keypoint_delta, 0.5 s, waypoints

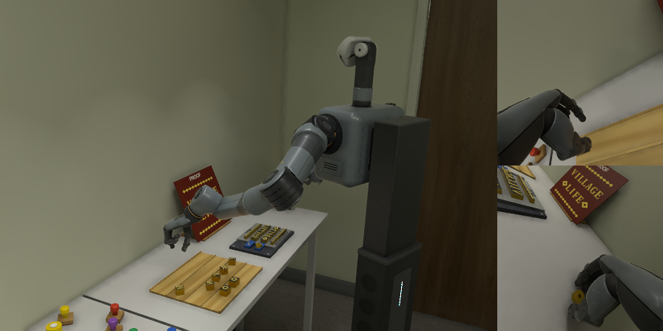R 194 797 2106, 1 100 0, -100 1 -7, 32, tips 17 22 123, 26 71 124, 6 71 124, -13 40 67. L -229 679 1400, -3 100 2, 98 4 -22, 16, tips 16 -24 123, 25 -68 125, 6 -44 75, -13 -40 66. Base. Camera 1613, 1 27 96, 100 -2 0

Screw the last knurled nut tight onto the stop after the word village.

R500501500490500500510500502t500505500i500496500m500494500r500500500 L500500500504500499495500501t500500500i500500500m500500500r500500500 B500500500
